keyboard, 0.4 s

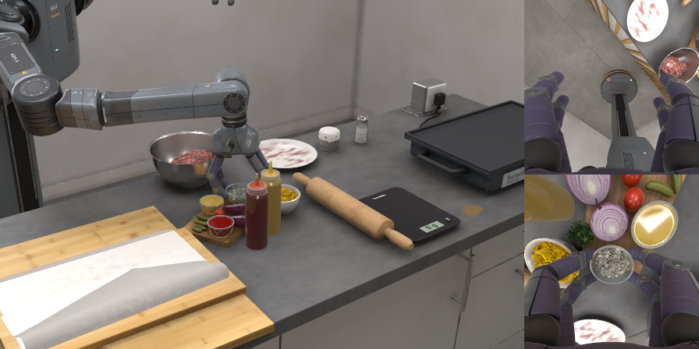R -44 793 1490, 7 100 -1, -98 7 17, 50, tips 22 -35 175, 22 34 175, -22 33 175, -22 -34 175. L -86 414 1974, 0 100 0, -17 0 -98, 151, tips 22 88 176, 22 -88 176, -22 -88 176, -22 88 176. Camera 841, 1 45 89, 100 -1 0

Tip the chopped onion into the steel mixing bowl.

R> a1 r33 x15 ring 0 1 0
